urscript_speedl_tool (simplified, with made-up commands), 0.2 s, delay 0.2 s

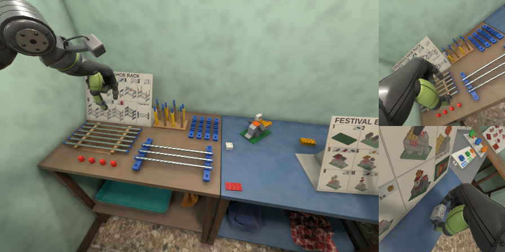R 754 566 226, -1 100 -1, 99 1 14, 22, tips 15 21 124, 15 72 125, 6 43 74, -10 41 66, -22 39 59. L -234 234 393, 0 100 0, -17 0 -99, 25, tips 15 -19 125, 15 -75 125, 6 -44 74, -10 -40 67, -21 -39 59. Base. Camera 598, 0 65 76, 100 0 0

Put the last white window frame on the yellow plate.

right: speedl(in_tool([0.000, 0.000, 0.000, 0.00, 0.00, 0.00]), a=5)
right: rq_move(254)
right: set_thumb([0.007, 0.095, -0.030])
right: set_index([0.013, -0.093, -0.034])
right: set_middle([0.000, 0.000, -0.016])
right: set_ring([0.000, 0.000, -0.016])
right: set_little([0.003, 0.000, -0.008])
left: speedl(in_tool([0.000, 0.000, 0.000, 0.00, 0.00, 0.00]), a=5)
left: rq_move(188)
left: set_thumb([0.000, 0.000, 0.000])
left: set_index([0.000, 0.000, 0.000])
left: set_middle([0.000, 0.000, 0.000])
left: set_ring([0.000, 0.000, 0.000])
left: set_little([0.000, 0.000, 0.000])
set_base([0.000, 0.000, 0.00])
